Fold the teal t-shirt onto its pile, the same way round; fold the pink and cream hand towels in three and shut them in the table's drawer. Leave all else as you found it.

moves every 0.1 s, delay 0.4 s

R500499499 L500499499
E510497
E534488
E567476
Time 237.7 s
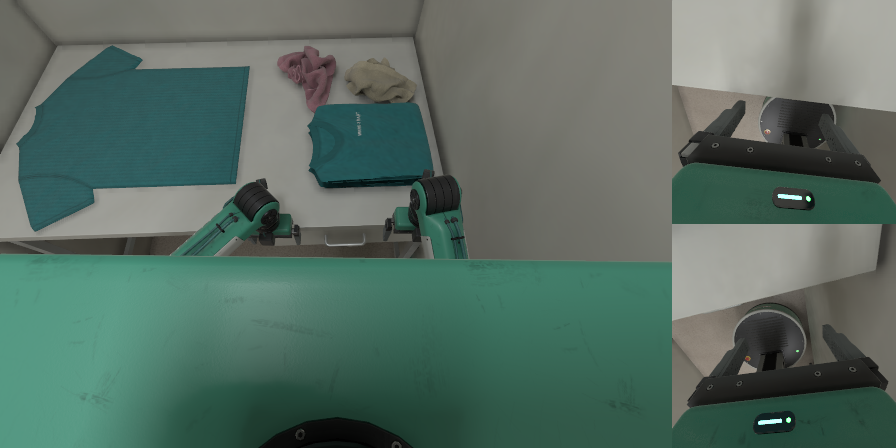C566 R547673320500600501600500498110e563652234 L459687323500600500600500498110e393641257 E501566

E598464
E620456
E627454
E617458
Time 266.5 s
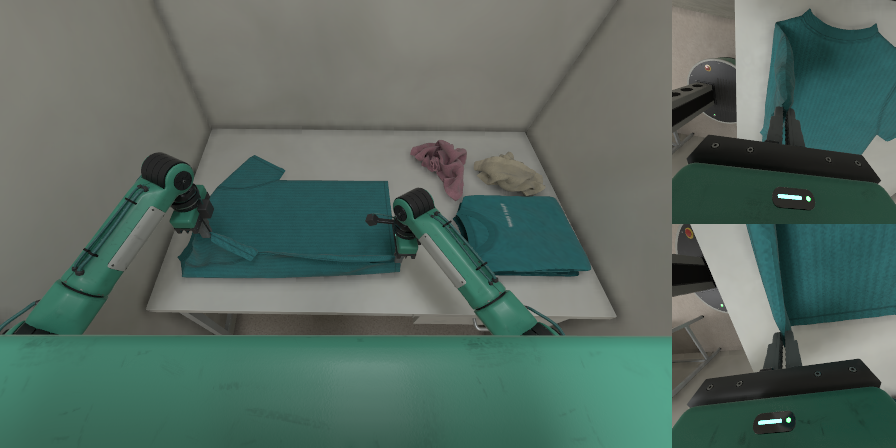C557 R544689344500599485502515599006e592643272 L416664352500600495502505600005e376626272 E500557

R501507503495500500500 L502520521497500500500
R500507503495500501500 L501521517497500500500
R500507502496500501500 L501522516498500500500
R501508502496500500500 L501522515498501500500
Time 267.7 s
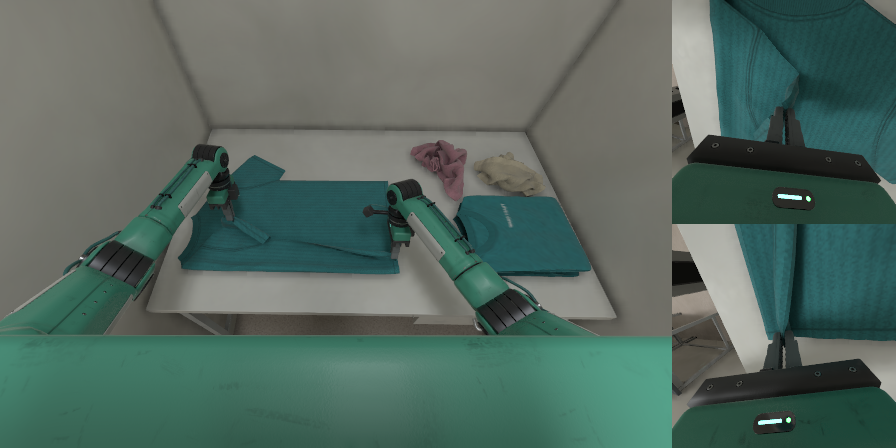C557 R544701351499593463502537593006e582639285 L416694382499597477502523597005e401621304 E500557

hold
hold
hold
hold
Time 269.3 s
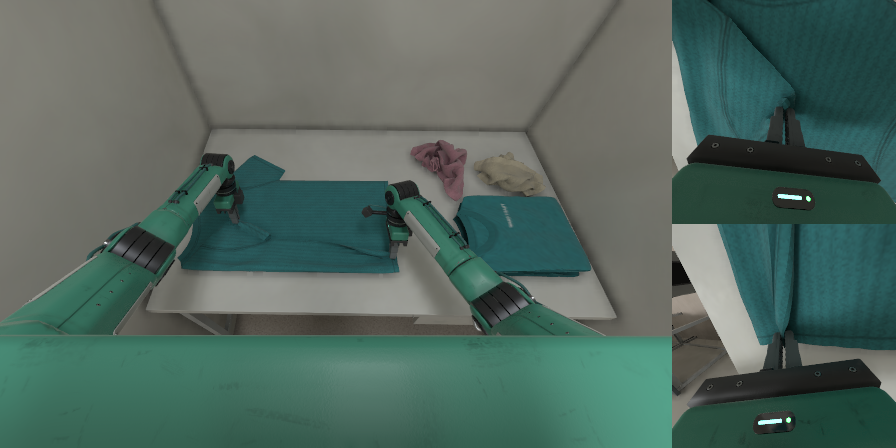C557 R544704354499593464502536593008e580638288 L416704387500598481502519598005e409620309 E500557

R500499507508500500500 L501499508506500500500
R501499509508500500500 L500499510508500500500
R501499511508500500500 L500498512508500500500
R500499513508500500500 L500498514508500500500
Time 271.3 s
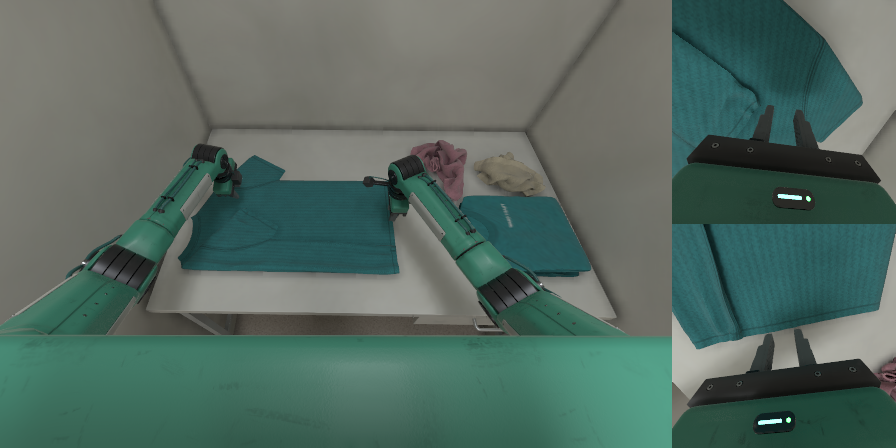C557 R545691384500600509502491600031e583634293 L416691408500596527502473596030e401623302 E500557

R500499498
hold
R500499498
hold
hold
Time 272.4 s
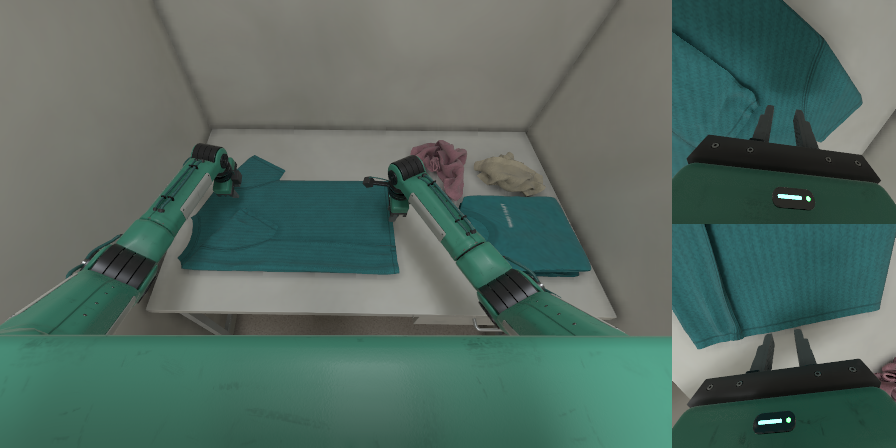C557 R545691384500600509502491600031e583634293 L416691408500596527502473596030e401623302 E500557

B543499500
B547499499
L500497497 B550500499
B550500500
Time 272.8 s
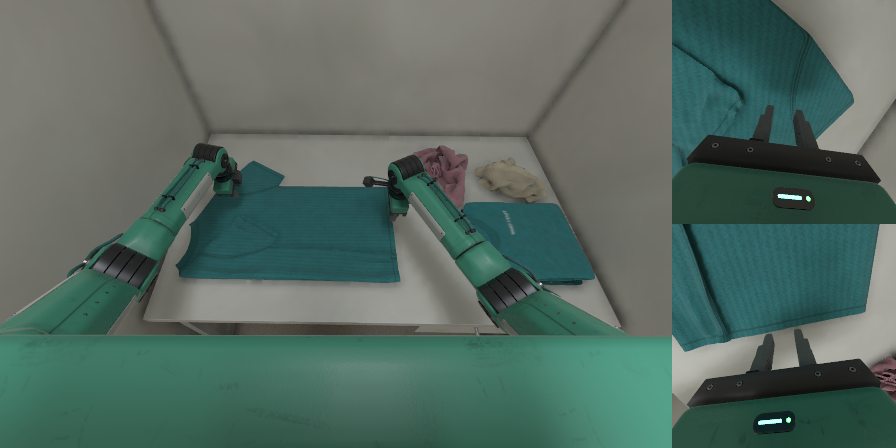C557 R545691385500600509502491600031e583634293 L416690410500596528502472596030e401623302 E500557

B547499500
B543499500
B538500500
B529500500
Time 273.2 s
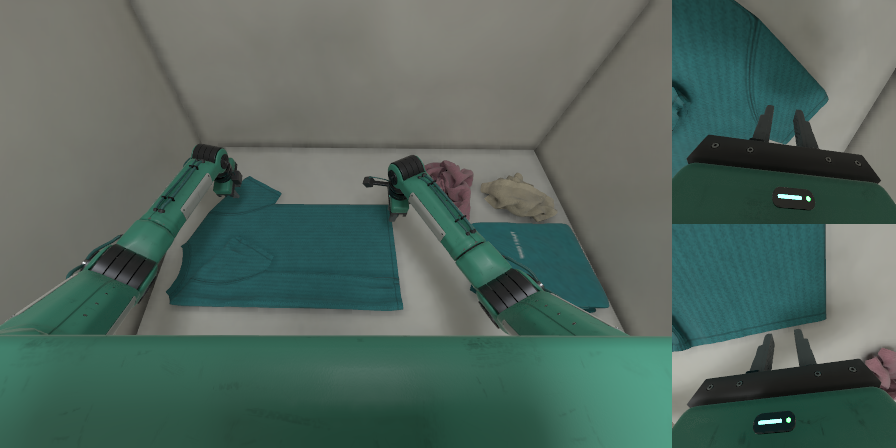C557 R545691384500600509502491600031e583634290 L416691408500596528502472596030e401623299 E500557

B520500500
B510500500
hold
hold
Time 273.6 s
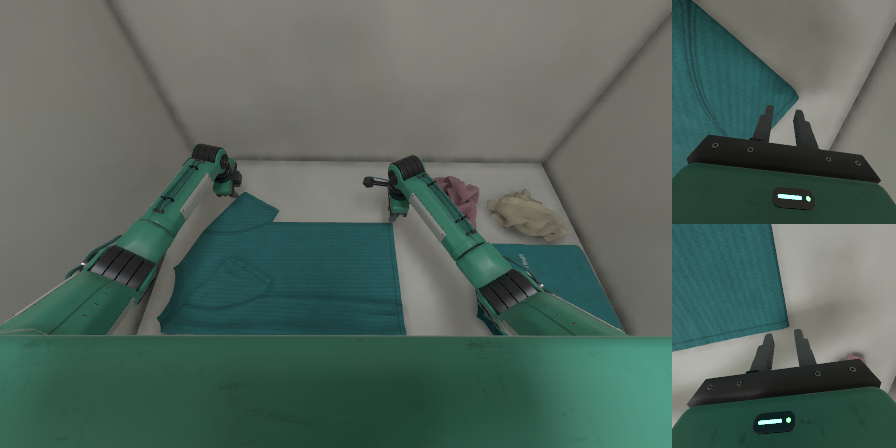C557 R545691383500600508502492600031e583634290 L416691407500596527502473596030e400623298 E500557

hold
hold
hold
hold
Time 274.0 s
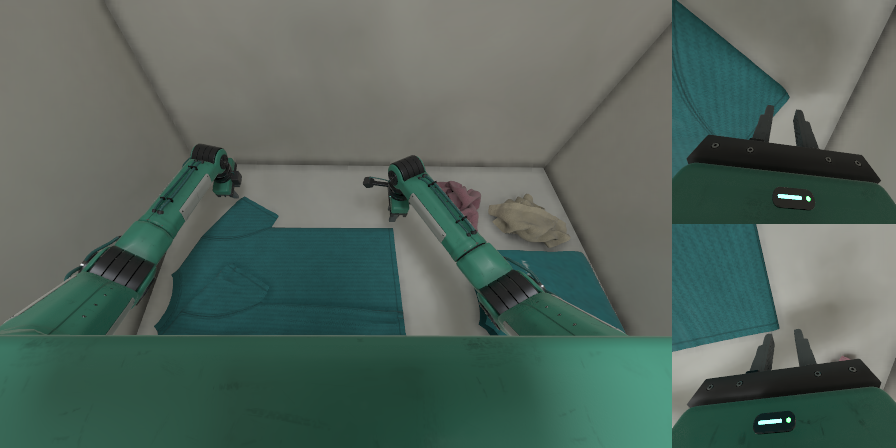C557 R545691383500600509502491600031e584635292 L416691408500596527502473596030e400623300 E500557

hold
hold
hold
hold
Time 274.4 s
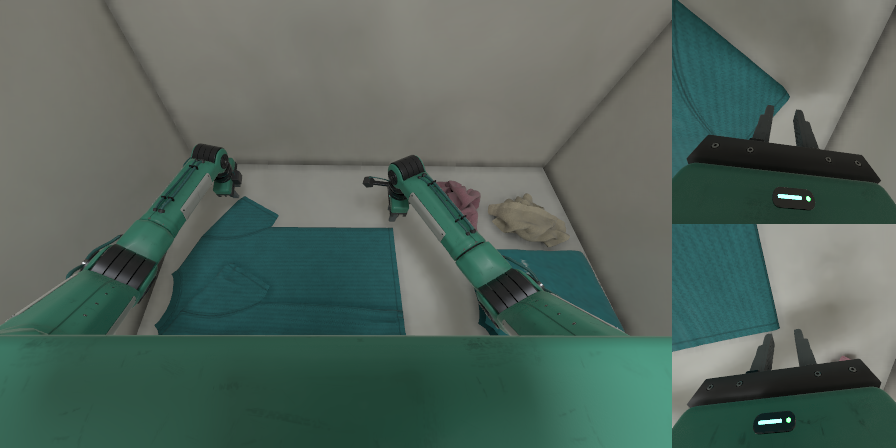C557 R545691384500600508502492600031e583634293 L416691408500596527502473596030e401623301 E500557

R500502499 L501502499
R500509499e498508503 L501509499e503508503
R500517499e498517502 L500517499e503517503
R501522499e498521502 L500522499e503521503
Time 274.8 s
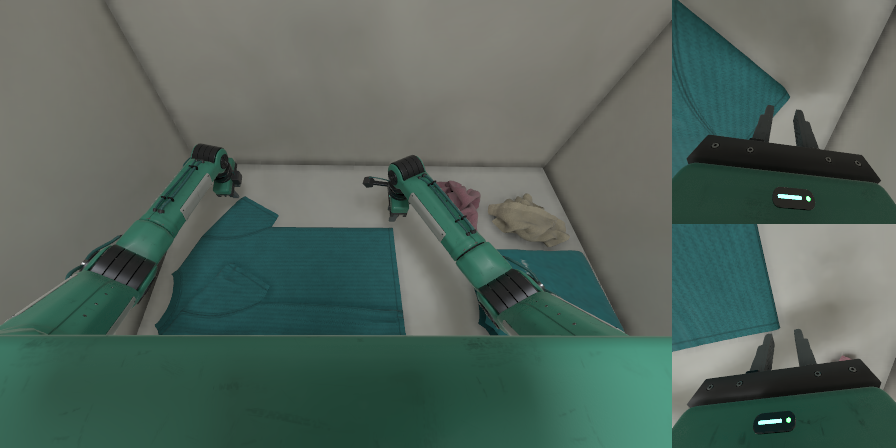C557 R545691384500600509502491600031e583634293 L416691408500596528502472596030e401623302 E500557

R501522500e498520502 L500521499e504520503
R501520499e498519502 L501518499e502519503
R500512499e499516503 L501511499e500516503
L500503499
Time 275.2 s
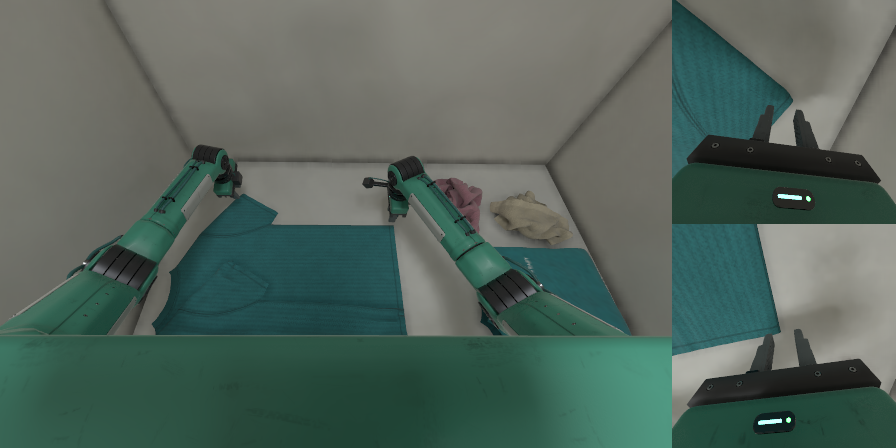C557 R545692384500600509502491600031e583633293 L416692408500596527502473596030e401622302 E500557

hold
hold
hold
hold
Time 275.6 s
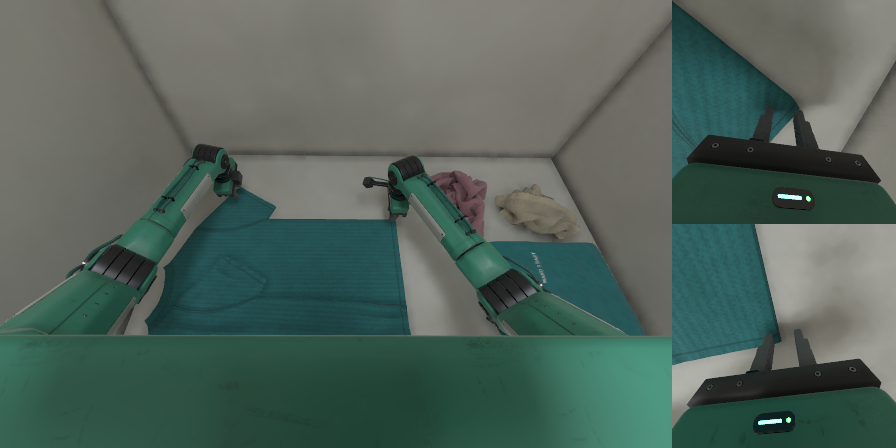C557 R545691384500600509502491600031e583634293 L416691408500596528502472596030e401623301 E500557

R500501490498500500503 L500501500495500500503
R501502482497500500505 L500503502490500500505
R501503481497500500500 L502503502488500500500
R501503484496500500500 L502503500487500500503
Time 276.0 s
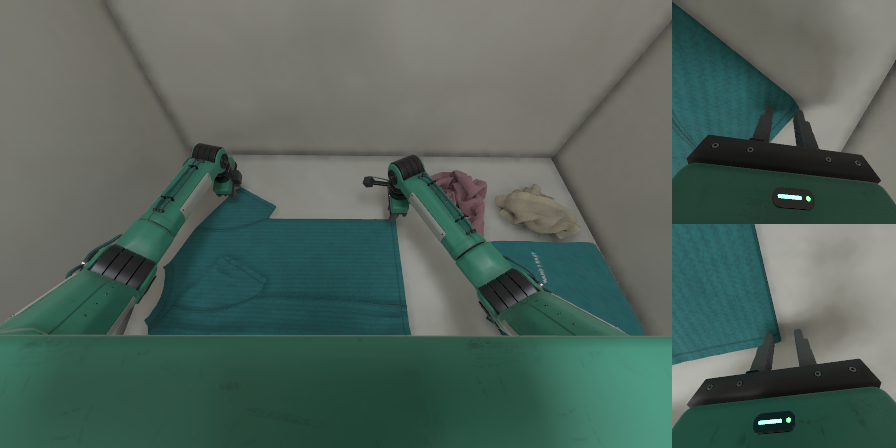C557 R545691384500600509502491600031e583634293 L416691408500596528502472596030e401623302 E500557

R501503487496500500500 L501503499487500500500
R500503492496500500500 L500503498489500501500
R500504495 L500503496493500501500
R500505498499500500503 L500503497
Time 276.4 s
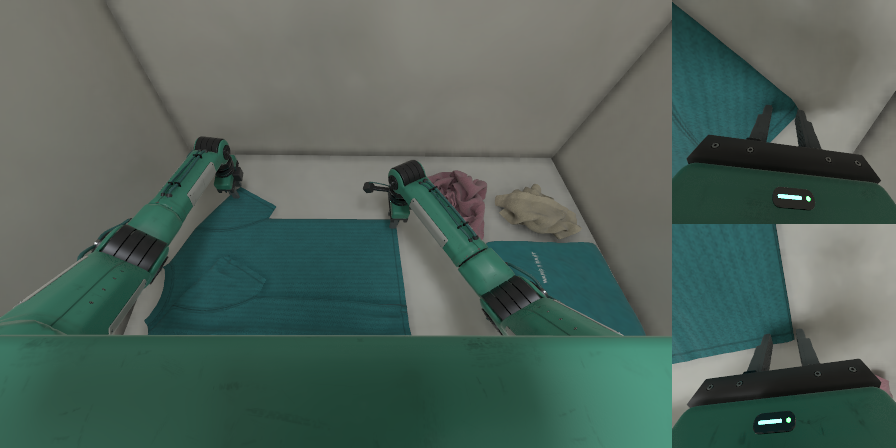C557 R545692378500600505502495600036e585636290 L416692409500599516502484599035e406618309 E500557

R500506498 L500504497
R500505499 L501504497
L500504496
hold
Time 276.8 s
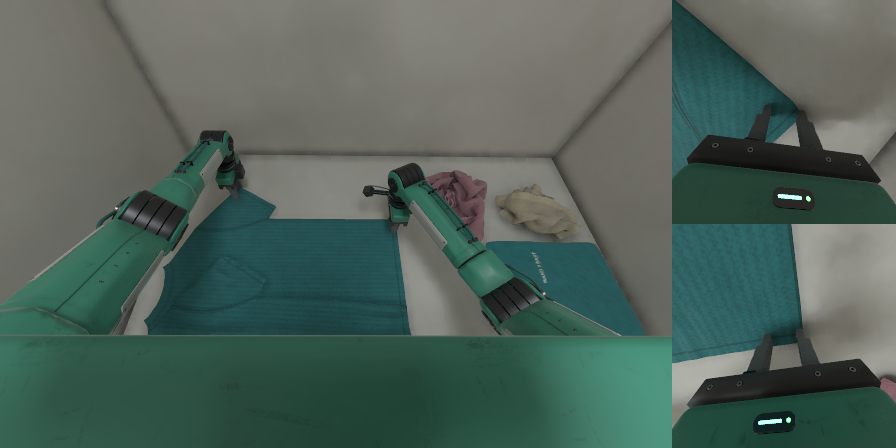C557 R545694374500600500502500600036e584636289 L416695409500600499502501600038e417608320 E500557

hold
hold
R500503499500500500490 L501504496500500500490
hold
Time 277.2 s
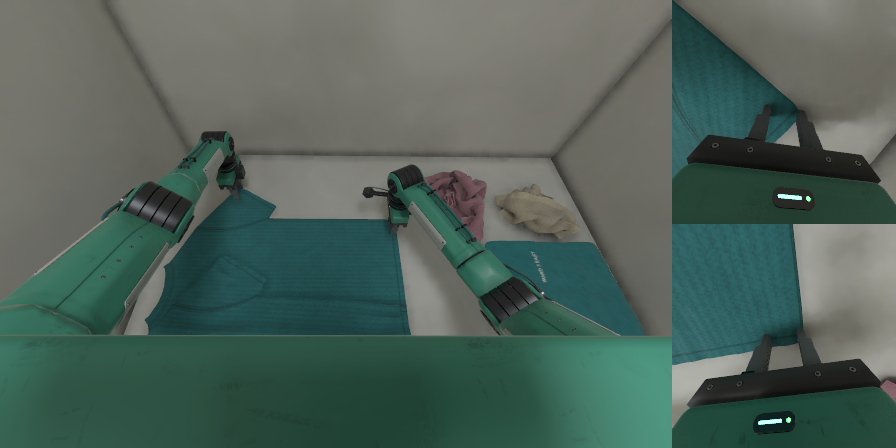C557 R545695375500600500502500600039e584636291 L416695410500600500502500600038e420605324 E500557

hold
hold
R500503499500500500490 L500504495500500500490
hold
hold
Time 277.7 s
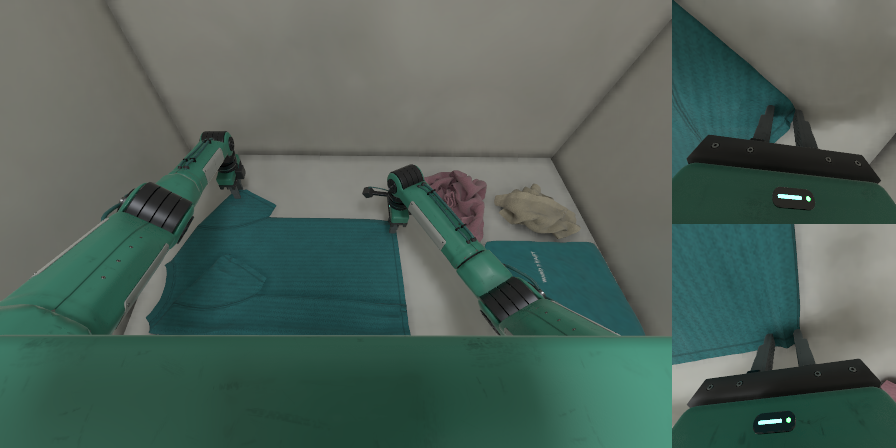C557 R545695375500600500502500600029e584636291 L416695411500600500502500600028e420606324 E500557

hold
R500503499500500500490 L500504496499500500491
hold
hold
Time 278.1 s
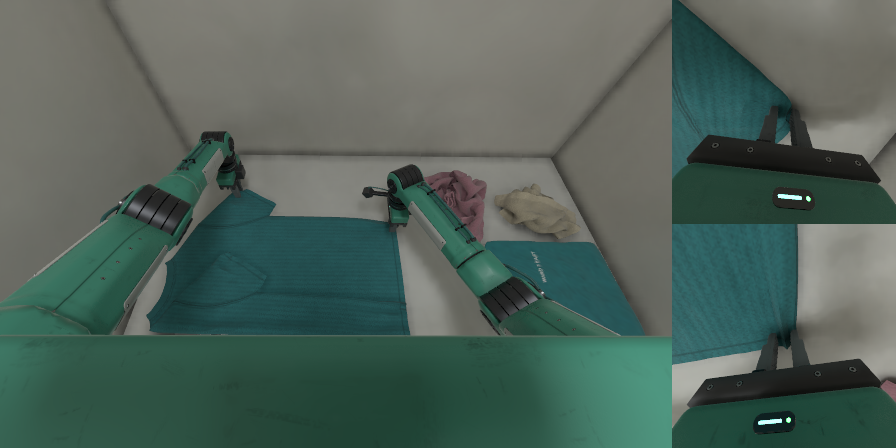C557 R544695375500600500502500600019e584636291 L416695410500600500502500600019e420606323 E500557

L500504495
R500503500500500500495 L500504495500500501495
R500503500500500500495 L500504495500500501495
hold
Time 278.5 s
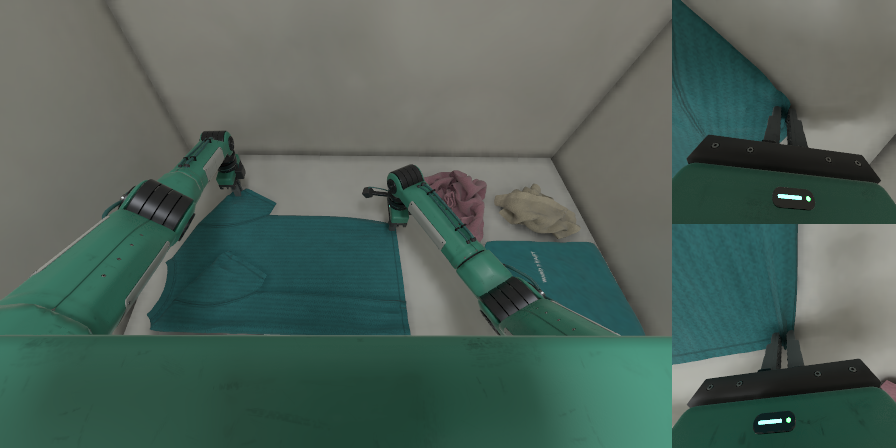C557 R544695375500600500502500600009e583636291 L416695411501600500502500600010e421605325 E500557

hold
hold
hold
hold
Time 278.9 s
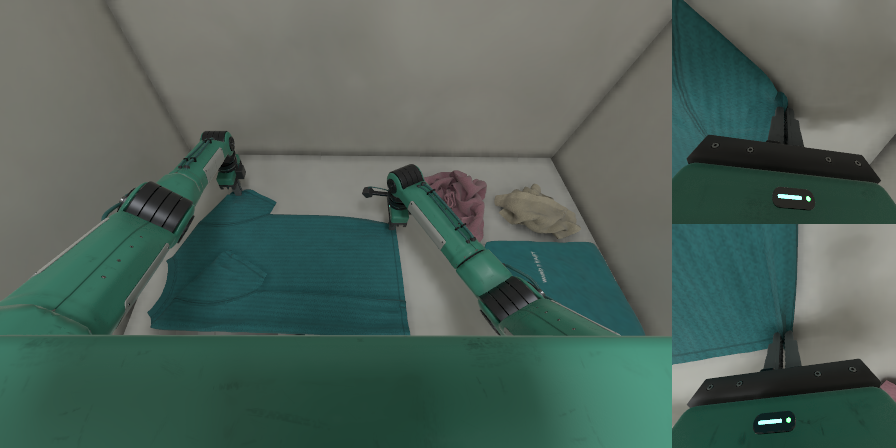C557 R545695375500600500502500600005e583636291 L416695410500600500502500600003e420606324 E500557

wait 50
R501499499 L500495495502499500500
R501495498 L500485494503499500500
R500491497 L498478493504500500500
R500488496 L500474492504500499500
R501488495 L501474490504500499500
R502488495 L501473490504500500500
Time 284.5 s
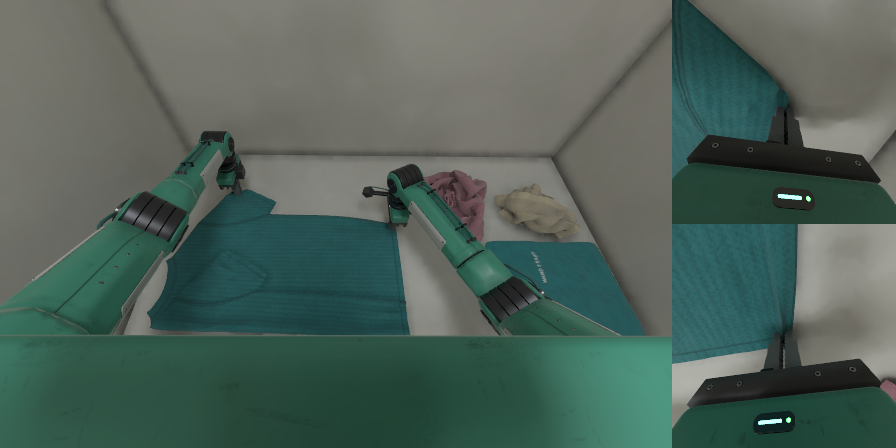C557 R545695375500600499502501600005e583636290 L416694409500600501501499600003e417609320 E500557

R502488495 L500472487504500500500
R501488495 L500470485505500500500e476505482
R500488493 L500469481506500500500
R500488492 L500468479505500500500
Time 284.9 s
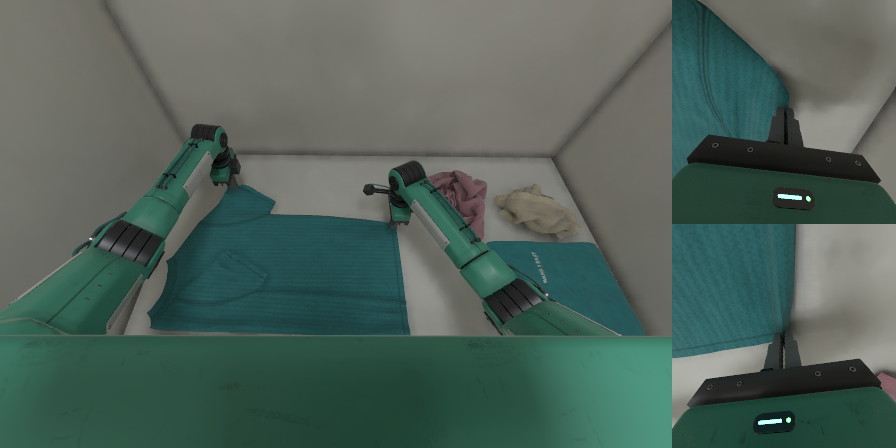C557 R545690373500600500502500600005e585636289 L416683406500600508502492600002e405616311 E500557

R501488491 L500471476505500499500
R501490491 L500476477505500499500
R501494494 L500487485
L501495494
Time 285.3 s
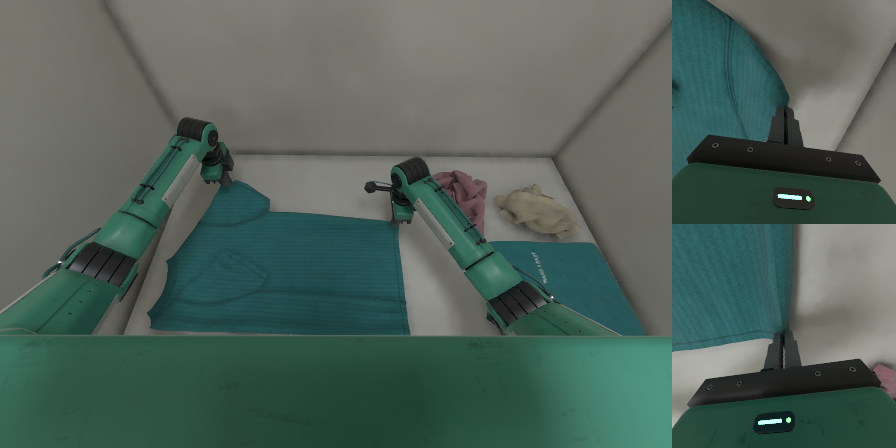C557 R545685371500600500502500600005e587636288 L416670399500599516502484599002e394620301 E500557

hold
hold
hold
hold
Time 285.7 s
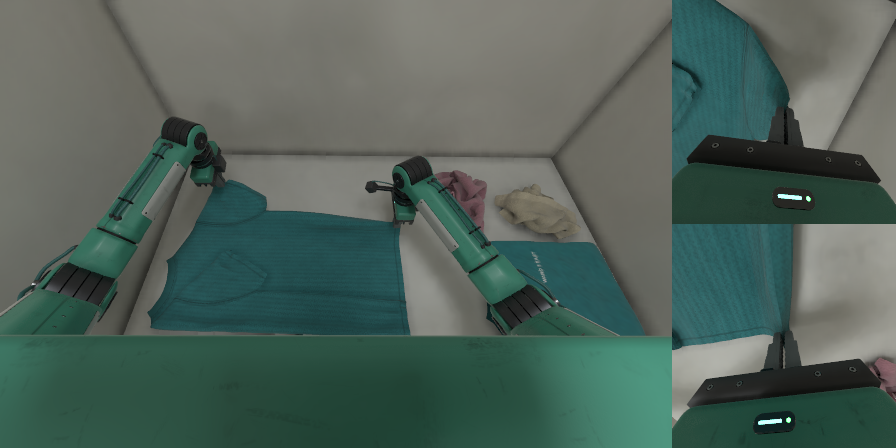C557 R545682369500600500502500600005e589637287 L416662392501598521502479598002e387622293 E500557

hold
hold
hold
R500499499
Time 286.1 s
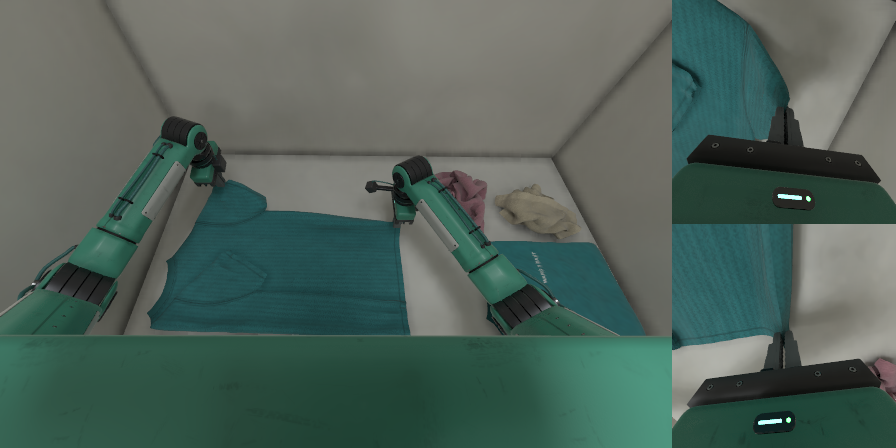C557 R545682369500600500502500600005e589637286 L416662392501598520501480598002e386622293 E500557

Le512508501
Le525517499
L501499499e532521498
Le534520500
Le536518500
R501499499 Le537515501
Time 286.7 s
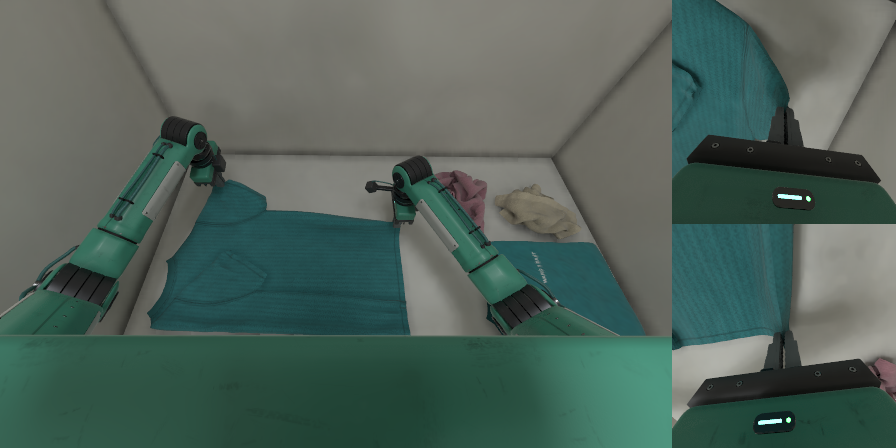C557 R545682369500600500502500600005e589637287 L416662392501598521501479598002e388623292 E500557

Le538513502
L501499499e531509503
Le517503503
L500499499
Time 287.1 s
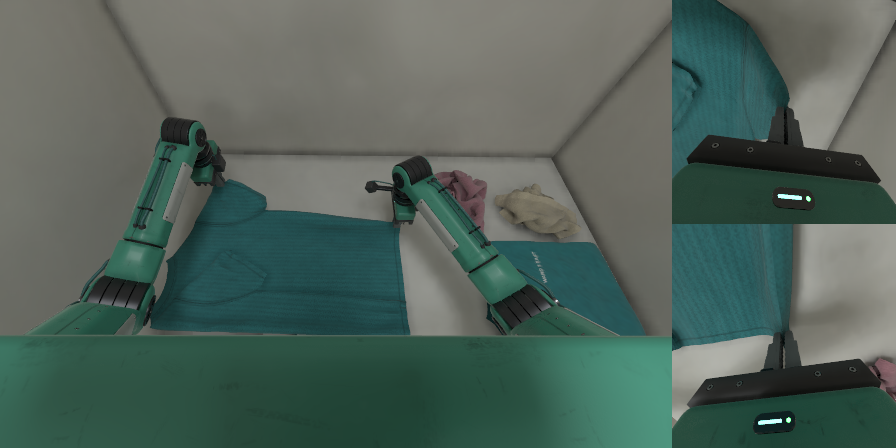C557 R545682368500600500502500600005e589637287 L416662392501598521501479598002e402632291 E500557

hold
hold
hold
hold
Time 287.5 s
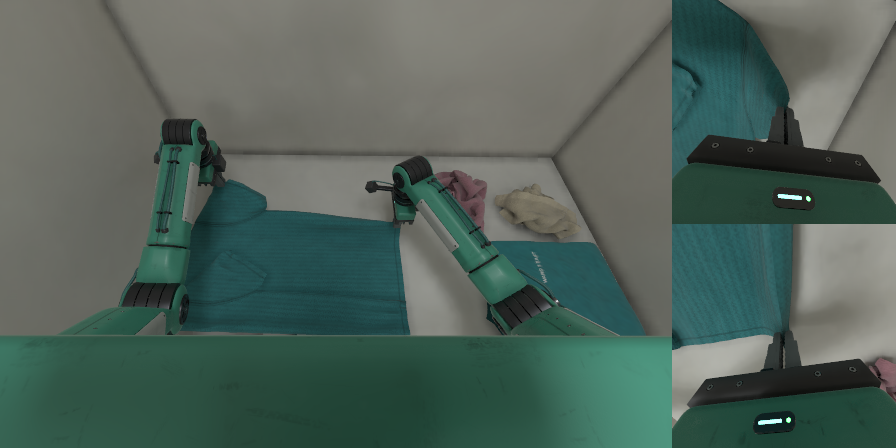C557 R545682368500600500502500600005e589637286 L416662392501598521501479598002e414636291 E500557

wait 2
R500496494502500500500 L500492487502500501500
R500492490503500500500 L500485475504500500500
R500491486503500500500 L500483467505500500500
R500491484503500500500 L499484466505500500500
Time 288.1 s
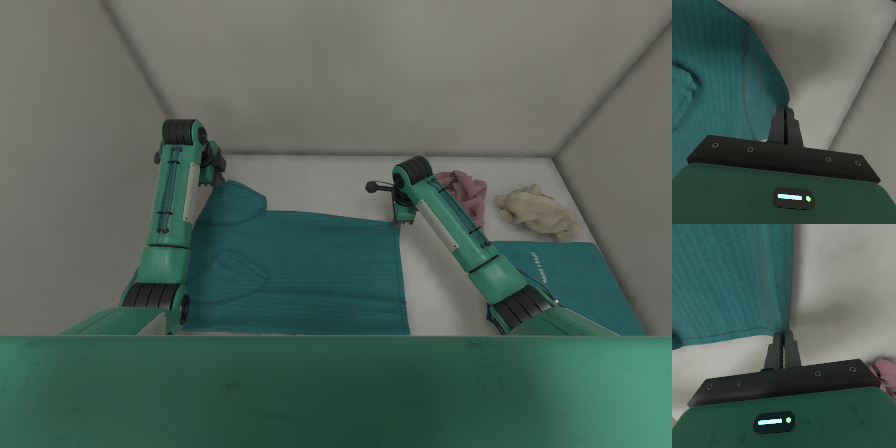C557 R545682368500600500502500600005e589637286 L416662392501598521501479598002e414636291 E500557

R500493484503500500500 L500487465505500500500
R501494485503500500500 L500489465504500500500
R501495485 L500492465504500500500
R500497485503500500500 L499494465504500500500
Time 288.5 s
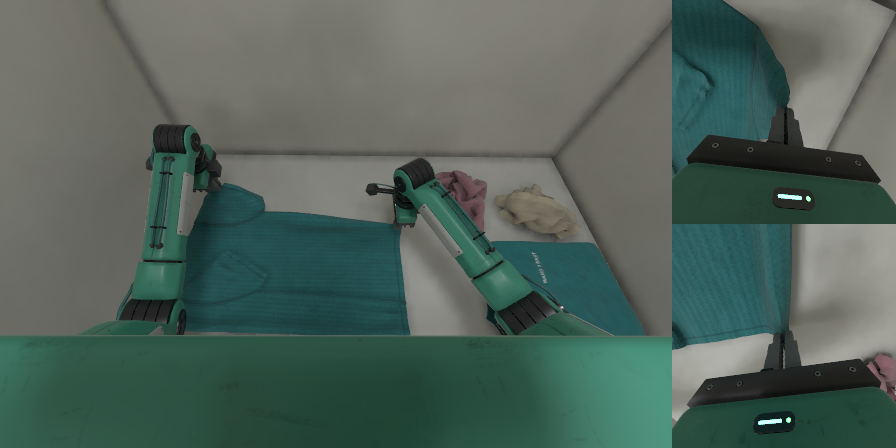C557 R545680365500600503502497600005e591638283 L416657383500597525502475597002e413640283 E500557

R500499486504500500500 L499499463503500500500
R500501485505500500500 L500504461502500500500e496507462
R500503486506500500500 L500510460
R500505486506500500500 L499514459501500500500
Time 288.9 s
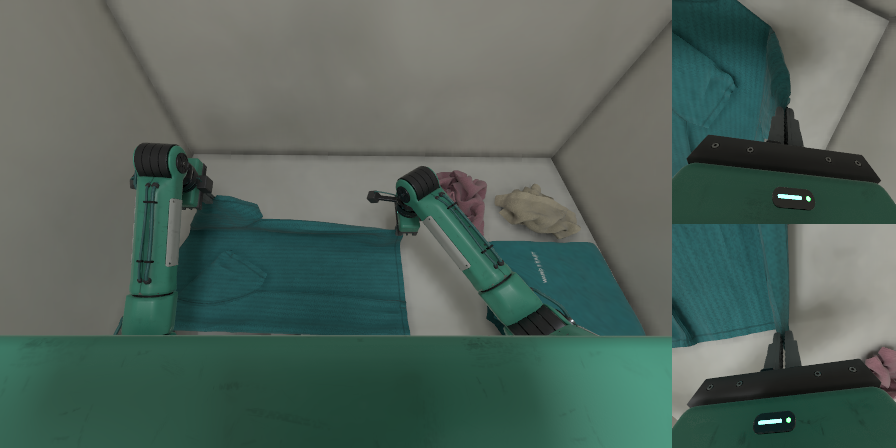C557 R545677359500600507501493600005e595640278 L416653369500595532502468595002e411646269 E500557

R500506487506500500500e504505480 L499517460502500500500
R500506488506500500500 L500519462502500500500
R500507489506500500500 L500520466502500500500
R500507491506500500500 L500520471
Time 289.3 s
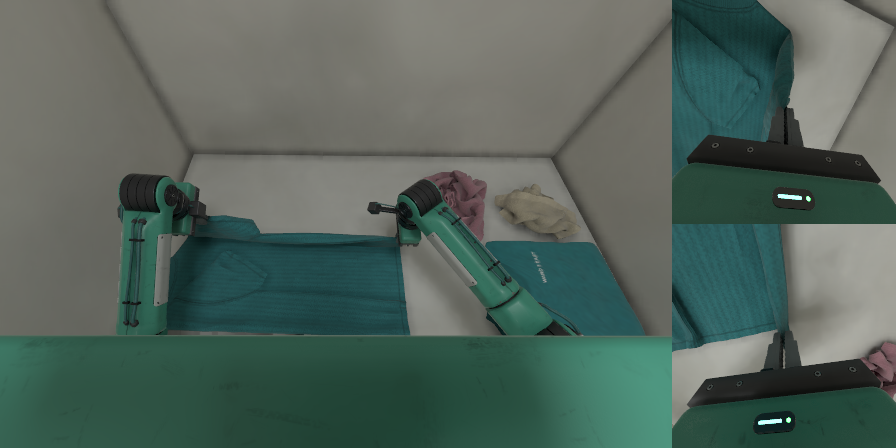C557 R545678353500599514502486599005e598641271 L415654352500593536502464593002e410649252 E500557

R501507492505500500500 L500519476501500500500
R501506493505500500500 L499519479
R500507494505500500500 L499519480501500500500
R499507494505500500500 L500520480e502494472
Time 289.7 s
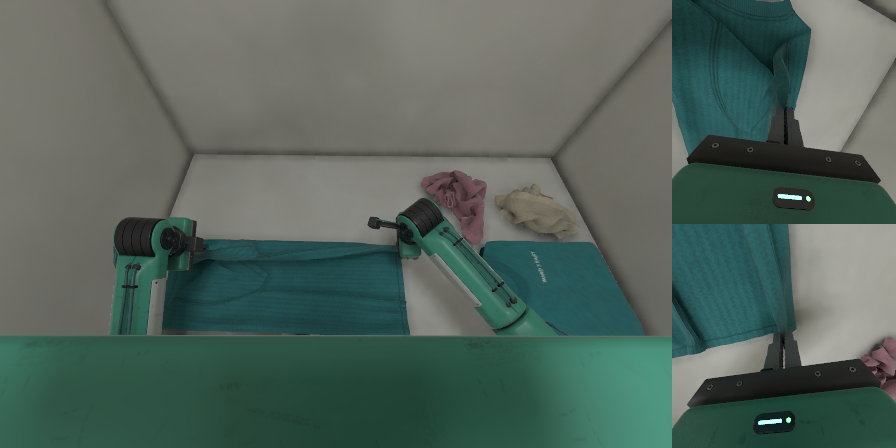C557 R545681348501597523501477597005e600643263 L415663337500592539502461592002e411650230 E500557

R499507494505500500500 L500520482501500500500e502493475
R500507495505500500500 L500521484501500500500e504494477
R500508495504500500500 L500523486501500500500e505495480
R500509497505500500500 L500524488501500500500
